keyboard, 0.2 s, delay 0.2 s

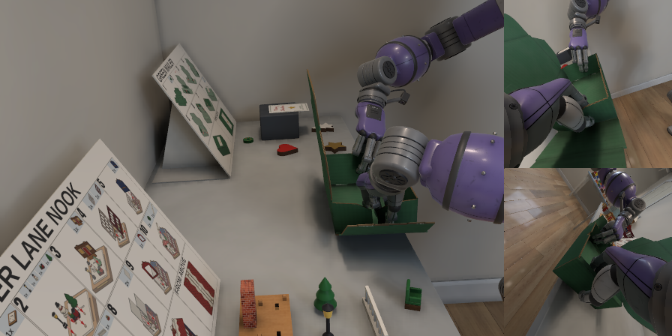R 217 453 1004, -33 94 -7, -4 -9 -100, 27, tips 15 28 124, 23 71 126, 6 70 126, -10 40 66. L 218 461 781, 14 98 13, 20 10 -97, 0, tips 14 -41 124, 24 -51 126, 7 -55 126, -10 -43 55. Base. Camera 1273, -3 40 92, 100 7 0

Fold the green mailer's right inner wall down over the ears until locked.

R> k2 x6 thumb 0 4 0
